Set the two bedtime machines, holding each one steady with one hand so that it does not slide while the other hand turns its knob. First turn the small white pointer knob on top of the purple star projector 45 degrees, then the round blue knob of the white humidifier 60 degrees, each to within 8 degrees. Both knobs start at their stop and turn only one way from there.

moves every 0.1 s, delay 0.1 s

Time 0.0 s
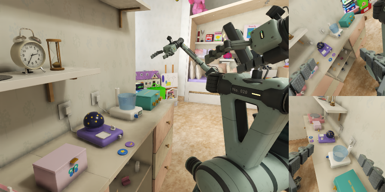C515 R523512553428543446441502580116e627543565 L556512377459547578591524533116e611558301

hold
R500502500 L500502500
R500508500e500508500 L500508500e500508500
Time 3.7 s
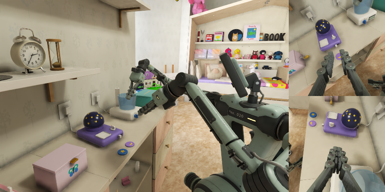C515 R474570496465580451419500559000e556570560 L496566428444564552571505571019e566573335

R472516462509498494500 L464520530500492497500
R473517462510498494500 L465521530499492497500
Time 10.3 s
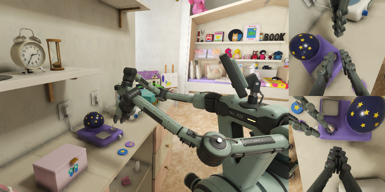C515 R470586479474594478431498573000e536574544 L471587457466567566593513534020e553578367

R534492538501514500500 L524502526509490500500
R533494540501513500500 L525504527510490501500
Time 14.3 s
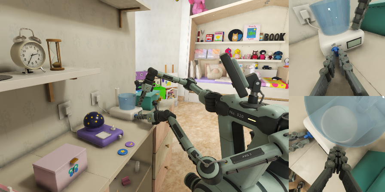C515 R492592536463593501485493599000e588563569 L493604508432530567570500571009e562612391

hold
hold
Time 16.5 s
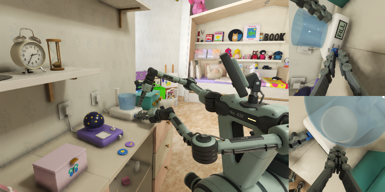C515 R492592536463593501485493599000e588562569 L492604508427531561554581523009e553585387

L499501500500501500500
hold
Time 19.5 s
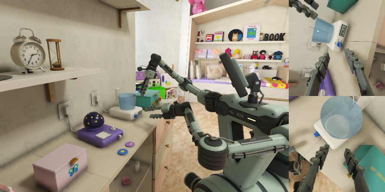C515 R498569536464593501485493599045e580563568 L510592493428531562554581522045e553579370

hold
hold
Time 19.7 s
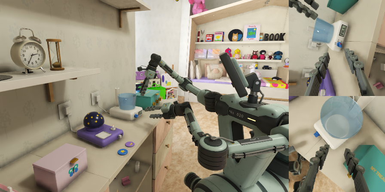C515 R498569536464593501485493599045e580563568 L510591493428531562554581522045e553579370

hold
hold
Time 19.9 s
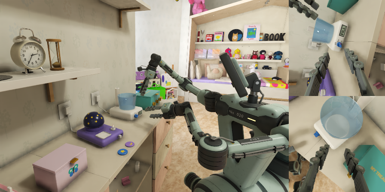C515 R498569536464593501485493599045e580563568 L510591493428531562554581522045e553579370

hold
hold
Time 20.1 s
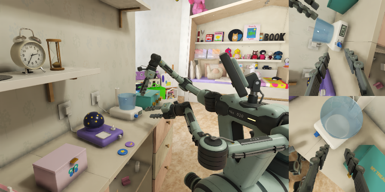C515 R498569536464593501485493599045e580563568 L510591493428531562554581522045e553579370

hold
hold
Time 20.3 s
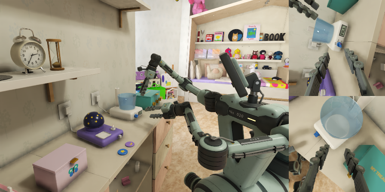C515 R498569536464593501485493599045e580563568 L510591493428531562554581522045e553579370

hold
hold
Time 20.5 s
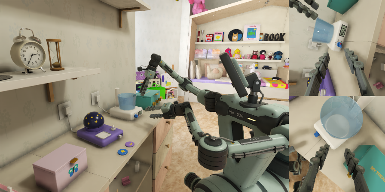C515 R498569536464593501485493599045e580563568 L510591493428531562554581522045e553579370

hold
hold
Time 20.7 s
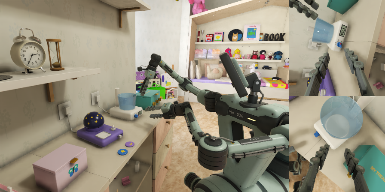C515 R498569536464593501485493599045e580563568 L510591493428531562554581522045e553579370

hold
hold
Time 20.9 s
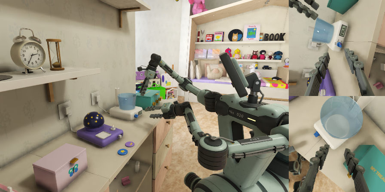C515 R498569536464593501485493599045e580563568 L510591493428531562554581522045e553579370

hold
hold
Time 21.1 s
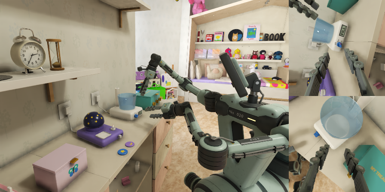C515 R498569536464593501485493599045e580563568 L510591493428531562554581522045e553579370

done
